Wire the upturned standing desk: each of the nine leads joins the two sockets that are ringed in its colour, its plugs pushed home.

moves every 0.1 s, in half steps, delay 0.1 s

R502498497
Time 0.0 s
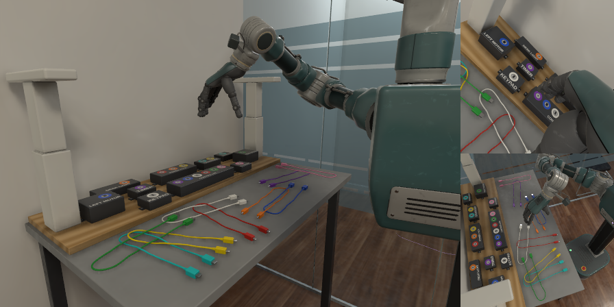C515 R492523446500600500410500543096t515488623i521606624m504606625r487607622l472604602e570508487

Rm500498500
Ri498500500m500481499r500489501l500498501
R499500497i496500500m500456485r500458494l502476507
Ri495500500m502446462r502437467l506446496
Rm502461457r503451448l507440468
Ri498500500m502484471l505464455
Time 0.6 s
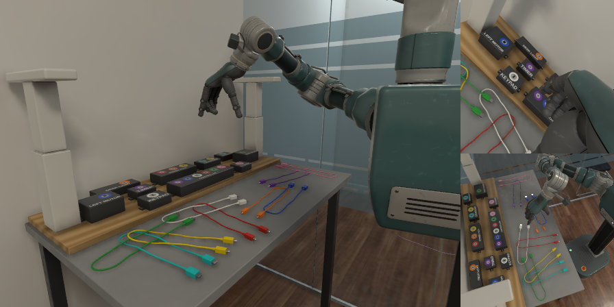C515 R492523446500600500410500543079t515488623i517606624m504559608r488560612l474574609e570508487

Rl501490466
Rm500499494l500501485
Ri500499500m500500495r500501495
R502498504t500506501i500494501l500501497
R504498512t500511501i500489501
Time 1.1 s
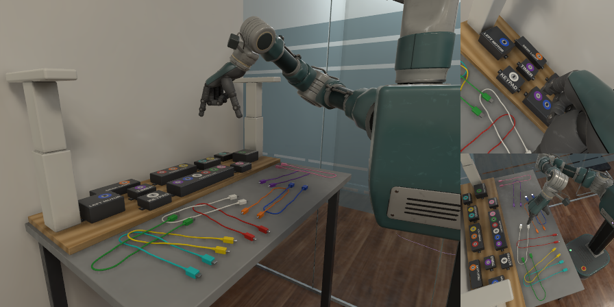C515 R492523446500600500410500543071t515488623i515605624m506543576r490539569l479539561e570508487

R504500522t500512501i500486501
R504500529t500513500i500486500
R503498524t500512500i500487500
Rt500513500i500487500
Rt500513500i500488500
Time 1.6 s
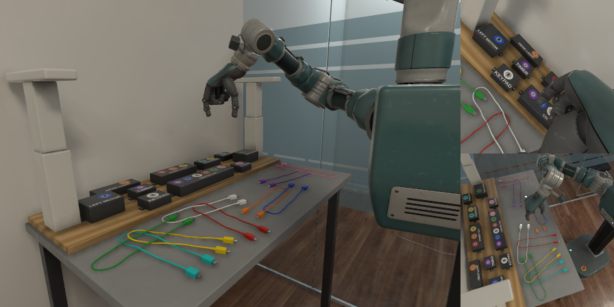C515 R493523452500600500410500543043t515506624i515584625m506544574r490540566l478539559e574509489

R501500496t500511500i500488500
Rt500509500i500495500
Rt500508500i500496500
Rt500503499i500494499
R502498494t502519494i503476493m500500498r500500498l501500498
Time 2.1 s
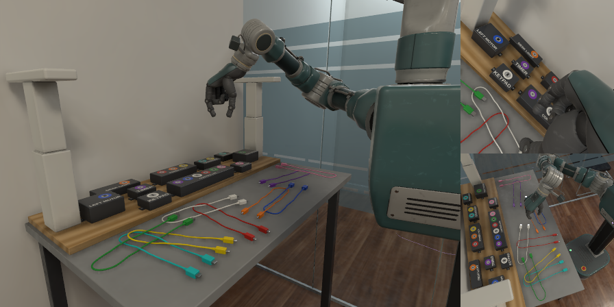C515 R493523452500600500410500543019t515523624i516570625m506543574r490540566l478539559e574509489

Rt500501500i500499500m500500501r499500500l501500500
Rt501515497i501489497m500500499r500500499l500500499
Rt499493503i498512503m500500501r500500501l500500501
hold
Rt499491502
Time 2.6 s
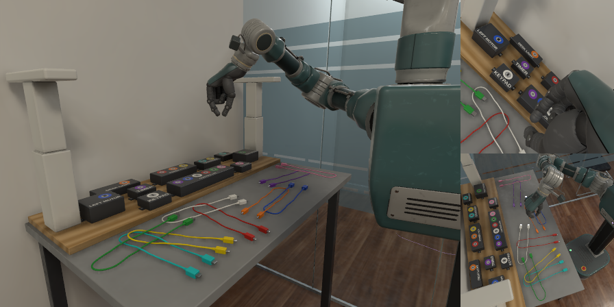C515 R493523452500600500410500543000t516535622i516557623m506543573r490540565l479539559e574509489

R502490497e504492501
R502478497e504480501
R501464496e502468501
R501454496e500458500
R501444496e500452500
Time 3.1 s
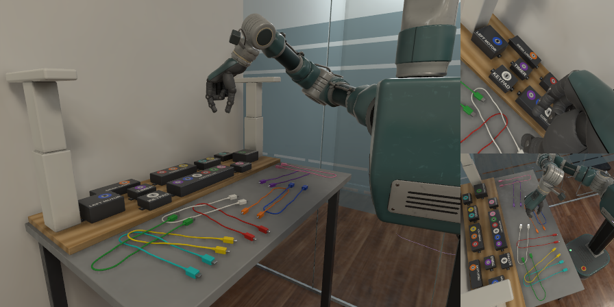C515 R493520452500600500410500543014t515526624i515568625m506543574r490540566l479539559e574505488

R501444498e500452500
R501450498e502454501
R502454497e504456501
R502458497e504460501
R501462496e502464501
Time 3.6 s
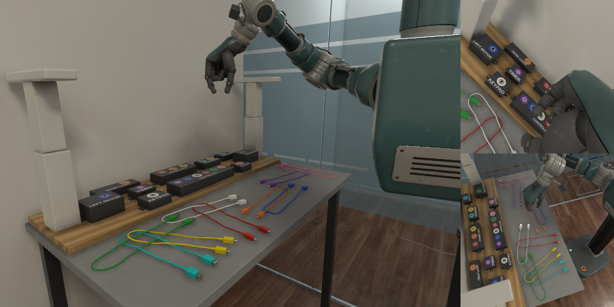C515 R493506452500600500410500543014t515526624i515568625m506543574r490540566l479539559e574493488

R499460497e502462501
R499456497e502460501
R502456497e504460501
R502462497e504464501
R502466497e503468502
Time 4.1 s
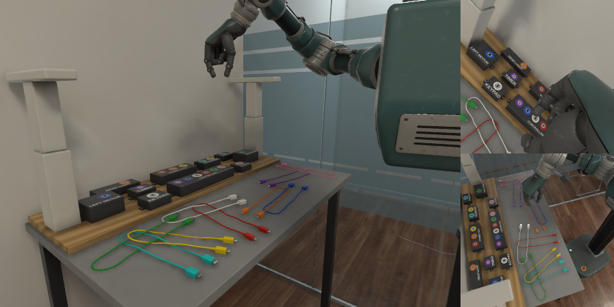C515 R493495452500600500410500543014t515526624i515568625m506543574r490540566l479539559e573482488

R501468496e503466502
R501474496e505468503
R502484497
hold
hold
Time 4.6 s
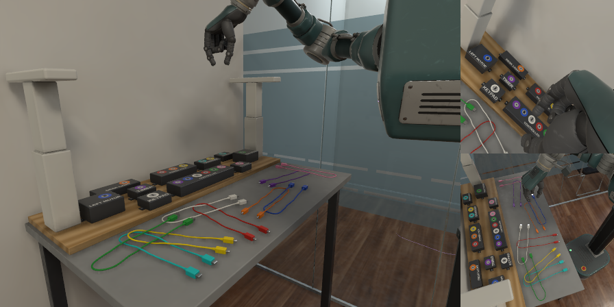C515 R493488452500600500410500543014t515526624i515568625m506543574r490540566l479539559e574474489

R499498497
hold
R501498496
B505495504
B515485513
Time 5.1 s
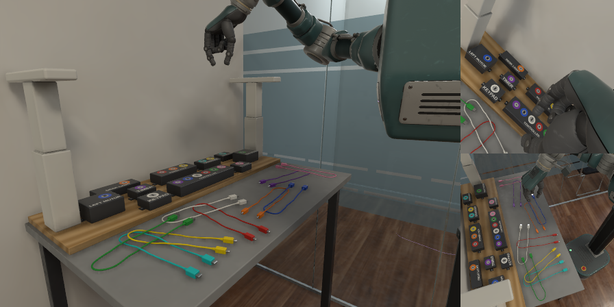C515 R493488452500600500410500543014t515526624i515568625m506543574r490540566l479539559e574474489

B527474523
B536466530
B540462533
B538463532
B531470527
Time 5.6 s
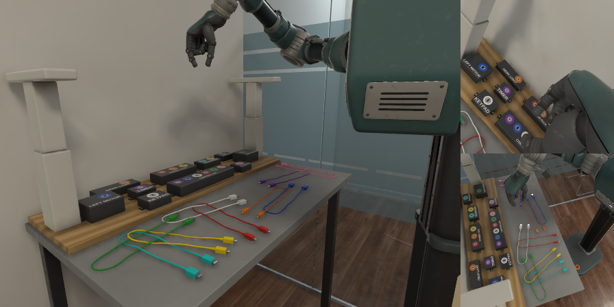C515 R477488464500600499406500534014t515526624i515568625m506543574r490540566l479539559e557474505

B520481517
hold
hold
hold
hold
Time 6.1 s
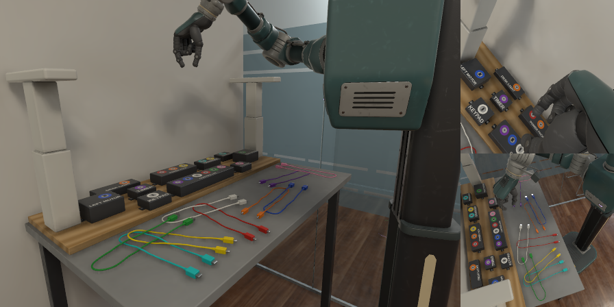C515 R470488466500600500405500530014t515526624i515568625m506543574r490540566l479539559e544473515

hold
hold
hold
hold
hold
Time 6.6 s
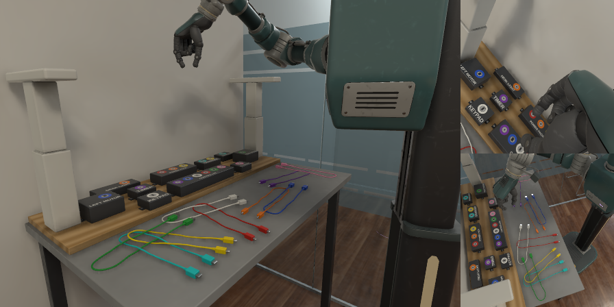C515 R470488467500600500405500530014t515526624i515568625m506543574r490540566l479539559e545474515

hold
hold
R501500498
R501504498501498498500
R503510499505494493500
R502520501505488489500
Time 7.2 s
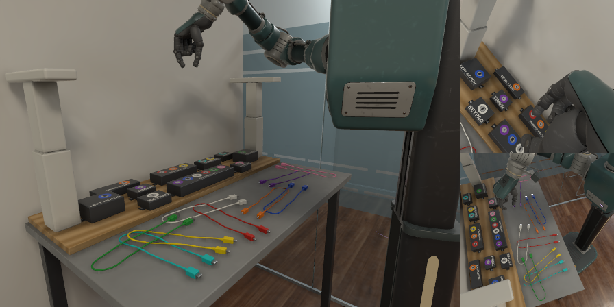C515 R470488467500600500405500530014t515526624i515568625m506543574r490540566l479539559e545474515

R502528504506484485500
R503536507508478481500
R504542508510474478500
R506548509510468475500e497510501
R509554511509464472500e502506501
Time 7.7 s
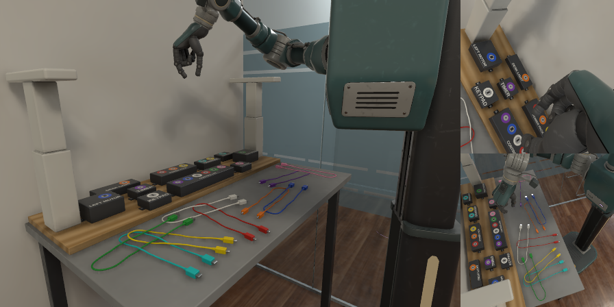C515 R471496470514599508402513514014t515526624i515568625m506543574r490540566l479539559e544476515

R510560514509460470500
R511564515506456467500
R513568516504450466500e493522500
R515570520501446467500e497516501
R518572520498444467500e496518499
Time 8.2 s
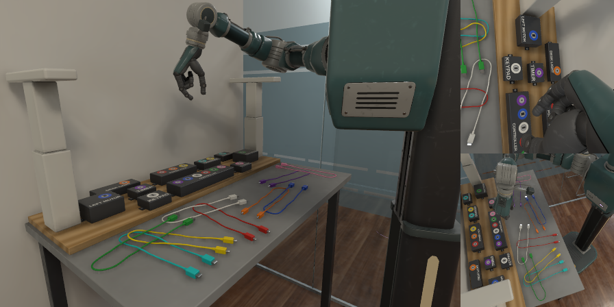C515 R474512475535591523411540480014t515526624i515568625m506543574r490540566l479539559e542480514

R520576521494442469500e494518498
R520578521491440472500e496522499
R520576521488440472500e494522498
R522578520482440473500e492526497
R523578519478440475500e496524499
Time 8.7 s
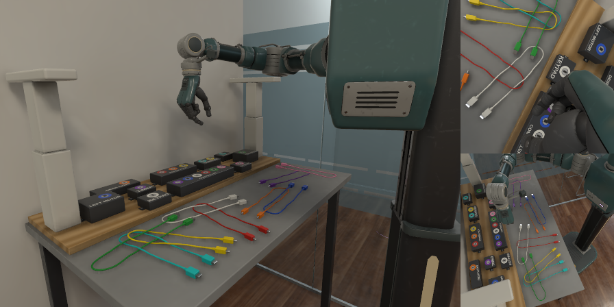C515 R478532482543581539447558438014t515526624i515568625m506543574r490540566l479539559e541485514

R526578518476442478500e498524499
R527574517474444482500e498522499
R527572517471448485500e498518499
R526572515469450488500e497522498
R525566513470454491500e495524497
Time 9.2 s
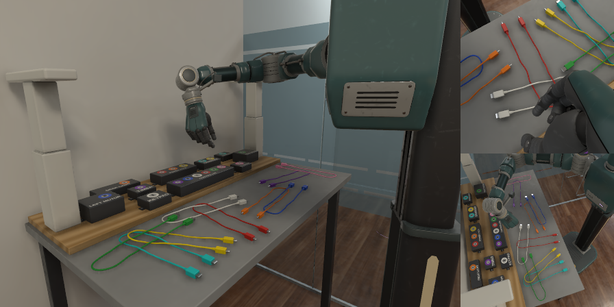C515 R485552487537583541497546411014t515526624i515568625m506543574r490540566l479539559e540491514

R526562511470458494500e497518498
R528560509472462495500e501518498
R526554508471466497500e501518498
R524548507473470496500e498520496
R523542506477474498500e495516497
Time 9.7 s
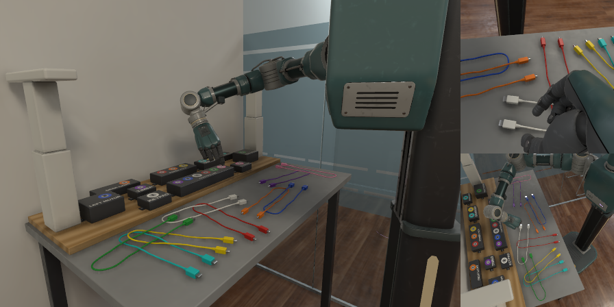C515 R490567490529590531530522407014t515526624i515568625m506543574r490540566l479539559e540496513

R521536505478478500500e501512498
R518530503482482502500e503510499
R516524501484486501500e498508499
R512518501490490500500
R507512500493494500500
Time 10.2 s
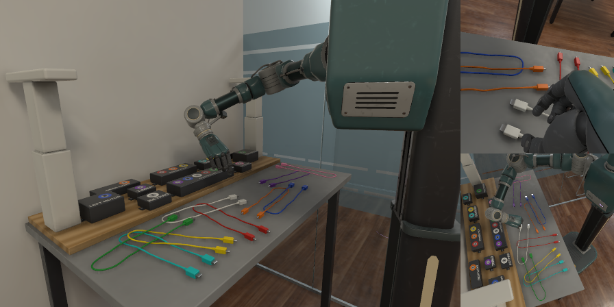C515 R495578491524596517549503413014t515526624i515568625m506543574r490540566l479539559e540498513

hold
hold
hold
hold
R502526494508500489500
R504552491515500474500
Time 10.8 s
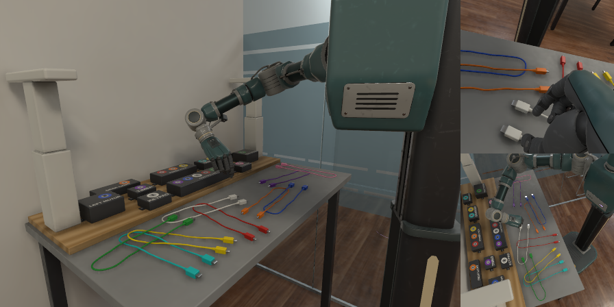C515 R496580491524596514552500414014t515526624i515568625m506543574r490540566l479539559e540499513

R505568486520500468500
R504566488520500468500e431548442
R504566491522502469500
R505562493521502470500
R503550495513500482500
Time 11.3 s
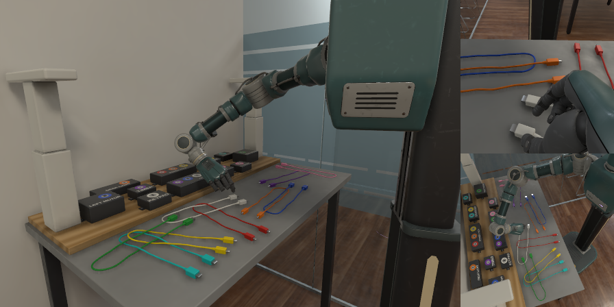C515 R497595490548583528551500414014t515526624i515568625m506543574r490540566l479539559e523511500

R502532497
R501514498
R504508498500500500500
hold
Rt498500500
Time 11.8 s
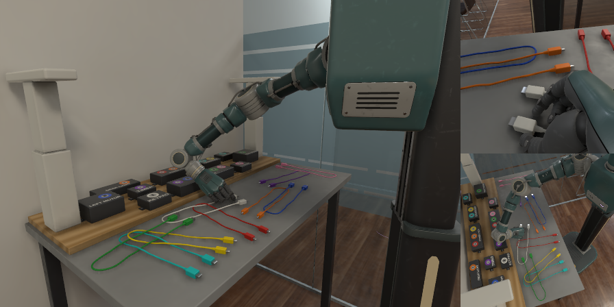C515 R497602490555577533551500414014t517526624i516567625m506543574r490540566l479539559e518518493

Rt497500500i499501501
R503504502t496499500i498501501
R502502504
Rt496499500
R502504501
Rt497499500
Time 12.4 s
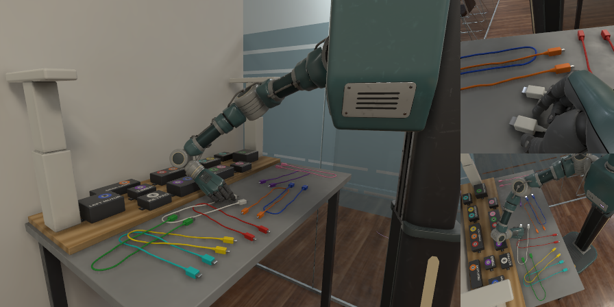C515 R497602490556577532551499414014t515527624i515568626m506543574r490540566l479539559e518519492

hold
Rt498502500i500495499
Rt499504500i500492499
hold
Rt499504500i500495500
Rt499504500i501495500
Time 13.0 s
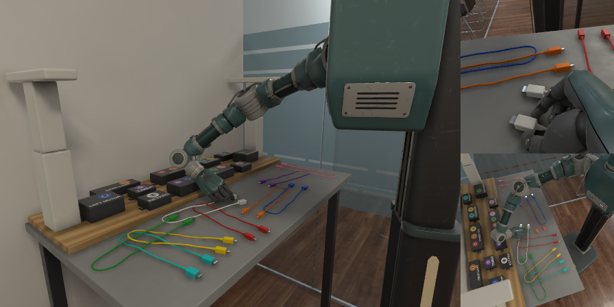C515 R497602490556577533551500414009t516529624i515562625m506543574r490540566l479539559e518519492

Rt499504500i501495500
Ri500496500
Rt499506498i501494498m500500499r500500499
Rt499512496i501488495m500500497r500500497l500500498
Rt500516494i502484493l501500497
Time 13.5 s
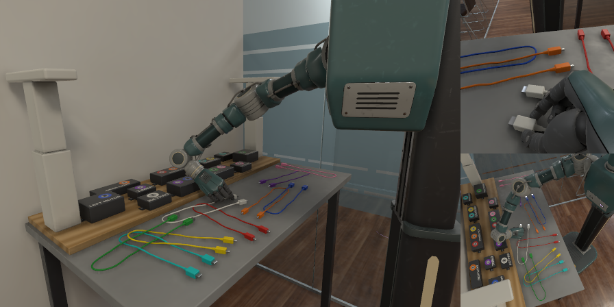C515 R497602490555577533551500414005t517531625i516560626m506544574r490540566l479539559e518518492

R504500498i502485494m500500497r500500497
R504484498m500500497r500500497l501501497
R503462499502500501500m500500497r500500497
R500446500506500502500t500513496i502488496m500500497r500500497l500500498e503458524
R496442499512500501500t500508498i501493498m500500497r500501497l500500498e502458518
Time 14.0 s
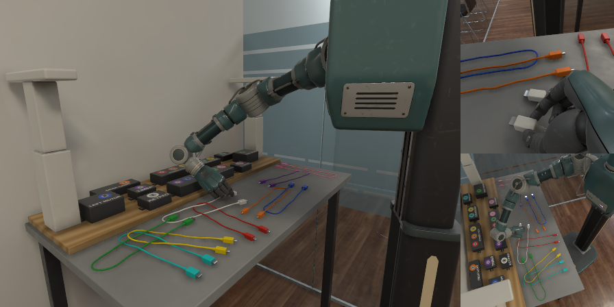C515 R497598491555576533551501414004t516532624i516559625m506544569r490540561l479540555e519516495

R490458500522502500500t500507499i501494499m500500497l500500498e494470505
R489476502532504500500m500500497l500501498
R486488503538504502500i501493498m500501498r500501499
R485490504541504504500t501507498
R484490506541506507500
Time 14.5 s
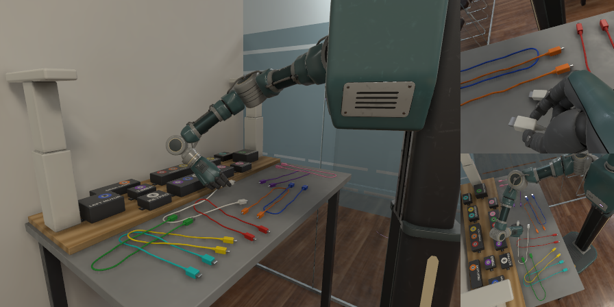C515 R494589492555567550549522416005t515532625i516560626m506545565r490541558l478541552e518508497

R485488507542506510500
R484488506541508514500
R484490506540510516500e486480493
R485490507539510517500
R485488507537510521500
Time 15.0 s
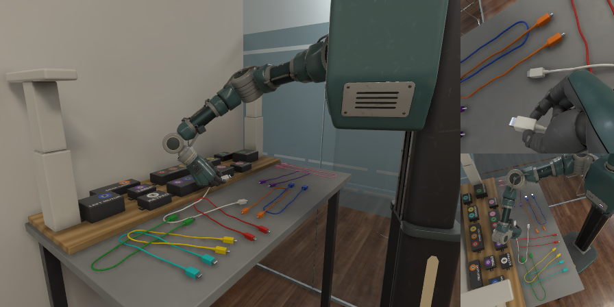C515 R490587495554552566540553426005t516532624i516560626m506545565r490541558l478541552e515504495

R484488509536512522500
R484488509534514524500
R484488509533514526500
R484488509532514527500
R484488509529516528500e504494508
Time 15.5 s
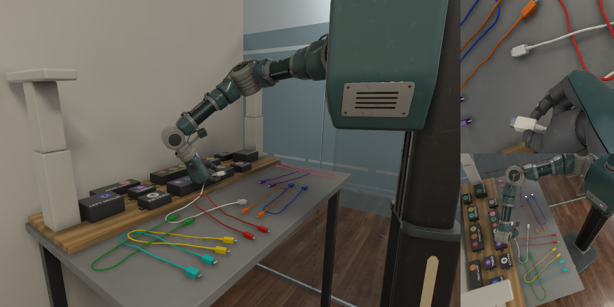C515 R486583498554538575517583446005t516532624i516560626m506545565r490541558l478541552e514498496

R484488509529516528500e509496508
R483488510528518529500e507492507
R483486510527518531500e505484506
R484488509527518531500e504488505
R484486509526518533500e505486506
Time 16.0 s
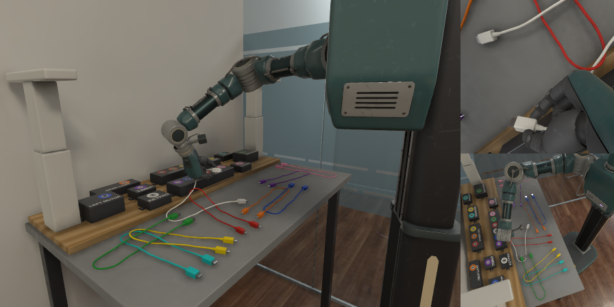C515 R482581501556533576490594466005t516532624i516560626m506545565r490541558l478541552e516495498

R484488509523518533500e505486506
R483486510523520533500e502486504
R485486511522520532500
R483484510520520534500e509500508
R485484511519520535500e515504513
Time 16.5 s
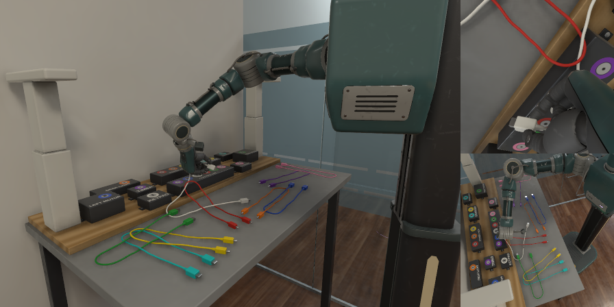C515 R477577505560535572456590494005t516532624i516560626m506545565r490541558l478541552e517491499

R486486510519520535500e512508511
R486486510519520535500e510502507
R485484511519520535500e505496506
R485484511518520537500
R486488510516520536500
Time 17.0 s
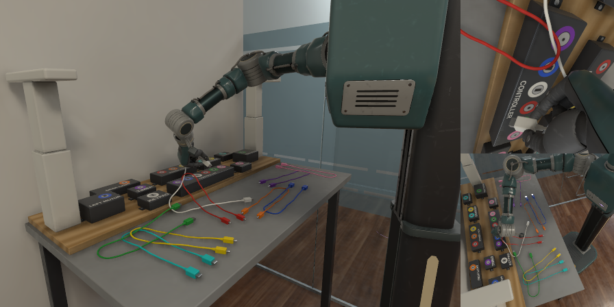C515 R472574508561542567431570518005t516532624i516560626m506545565r490541557l478541552e520490502

R484482509515520537500
R486486510515520537500
R486484510515520537500
R486484510515520537500
R486484510515520537500e497500498
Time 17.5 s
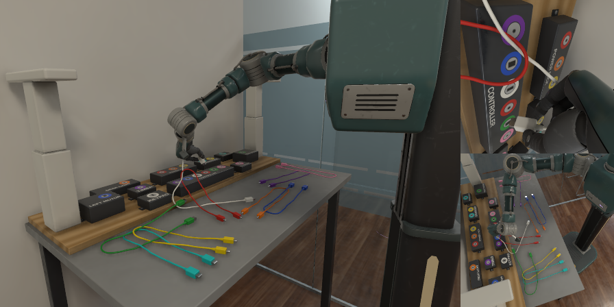C515 R468571511557553563418540541005t516532624i516560626m506545565r490541557l478541552e522490503

R486486510515520537500
R487486508514518536500
R488492506512516535500
R491506506511514530500
R495526504508510520500
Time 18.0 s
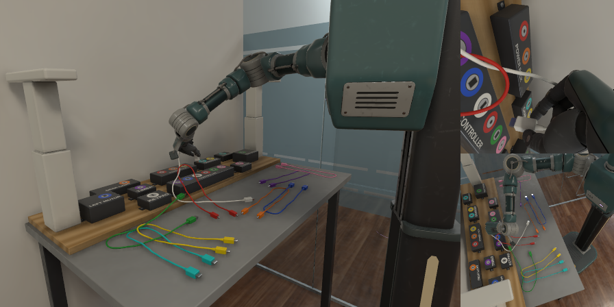C515 R464569514549563561419507558005t516532624i516560626m506545565r490541557l478541552e523491504

R497538501505506511500
R498540499
R501526498
hold
hold
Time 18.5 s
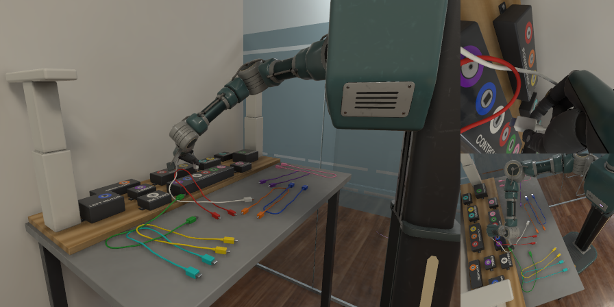C515 R463577514547564561421500561005t516532624i516560626m506545565r490541557l478541552e521497502

R502498497
R502500497502500501500
R503510495505502506500
R506520492506504512500e488514489
R505520493506504509500e492516490
R502514497e493510493
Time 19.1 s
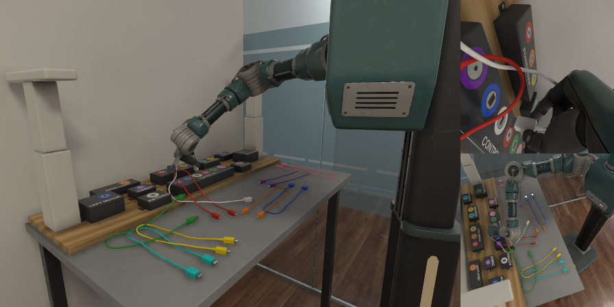C515 R463579514545565562422495562005t516532624i516560626m506545565r490541557l478541552e520499501

R504510501500496500500e498504499
R503506502500494500500e507504505
R504502505500502500500e503508499
R503504507500512500500e491510492
R502504504500504500500
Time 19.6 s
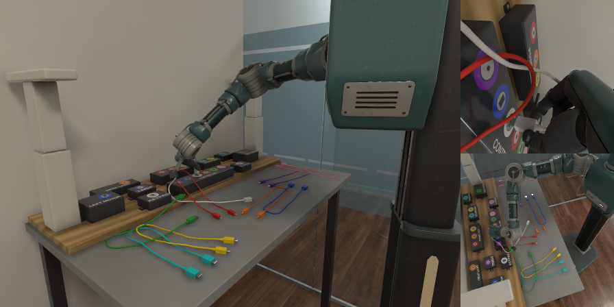C515 R464582515544564563422493562005t516532624i516560626m506545565r490541557l478541552e520500500

R503504502500490500500
R504502501500496500500t501509498i501490497r499501499
R502504497500510500500t502511497i502489496m500500499l500501499
R500506493500508500500t502512497i502487496
R503506492500498500500t502514496i502486495r500501499
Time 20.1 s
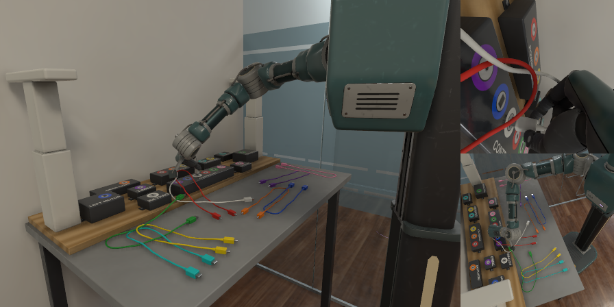C515 R464582515546565561423493564005t514532624i516559626m506545564r490542557l478541552e519501500

R506506495500494500500t503515495i503484494m500500499
Rt503516495i503483494
hold
hold
R504504498498510499500
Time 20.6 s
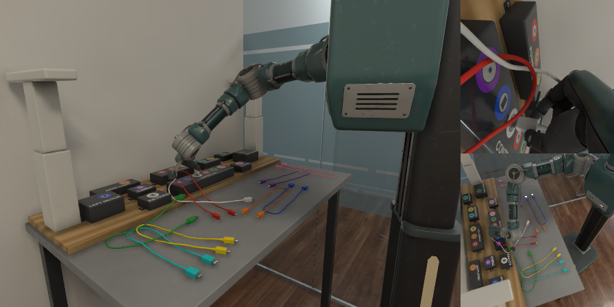C515 R464583515544564562422493563004t513533624i516560626m506545563r490543556l478542551e520501500

R504504498498516499500t503516495i503482493
R504506498500504500500
R508506498500488500500
R508506498500494500500
R505506496498508499500
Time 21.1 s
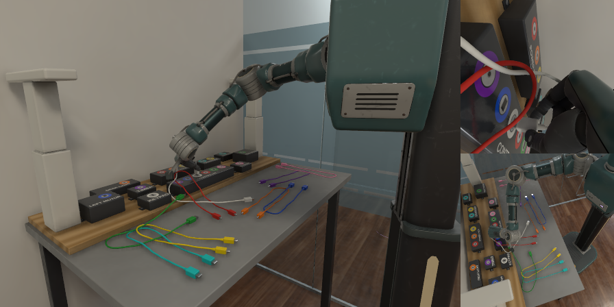C515 R464583515546564561424493564004t513533624i516560626m506545563r490543556l478542551e519502500

hold
R505508496498500499500
R508506498500496500500
hold
hold
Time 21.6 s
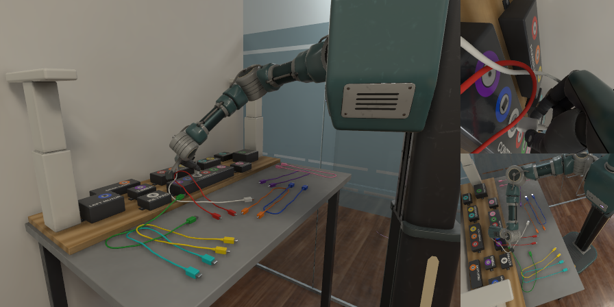C515 R464583515547565560425493566004t513533624i516560626m506545563r490543556l478542551e519502499

hold
R507510497t504520493i504478491
R509512497499498497500t506531486i507468484
R511514495499494497500t507535483i508464480
R512516494498492499500
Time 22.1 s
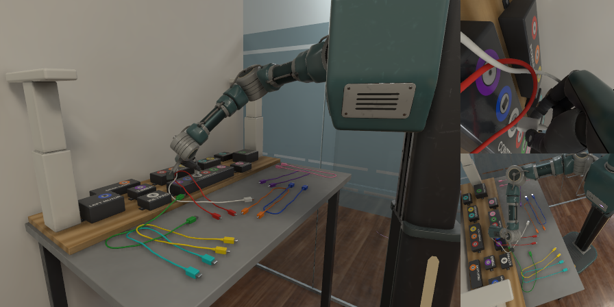C515 R464583515546564561425492565003t513534624i516560626m506545563r490543556l478542551e519503499

R512518494498502499500
R511518495497512498500t507534483e489510488
R511518495497508498500
R511516495497498498500
R512516496
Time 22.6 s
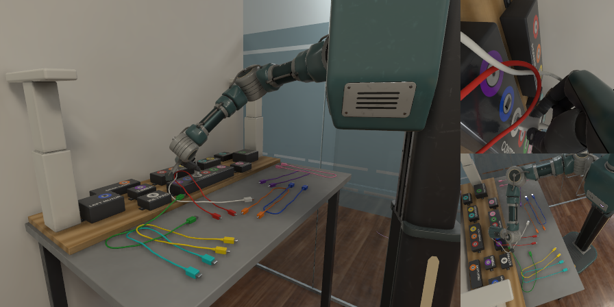C515 R464584514547565560426492567002t511536623i515561626m506545563r490543556l478542551e518503498

R510514500498498496500
R509514501
R508514498
hold
hold
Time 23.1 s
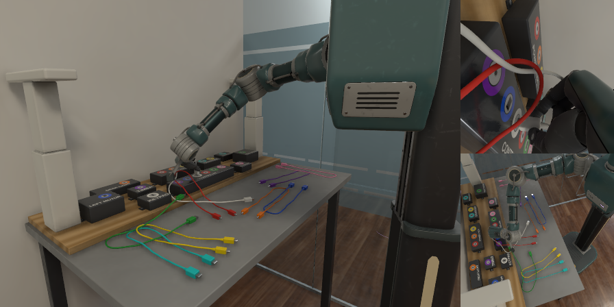C515 R464584515546564561425492565001t510537622i515561626m506545563r490543556l478542551e518503499

R513516495498498499500t509533483i508460478
R516518494
R516520494497508498500
R513520495497516498500
R511518495498510496500
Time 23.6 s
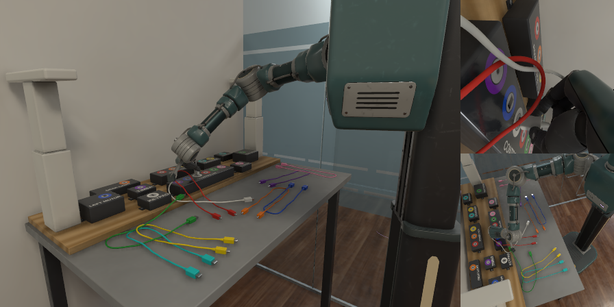C515 R464585514546565561425491566000t509539622i515563626m506545563r490543556l478542551e519503499

R513516495498498496500
R515516493
R512516494
R514518497
R517518500
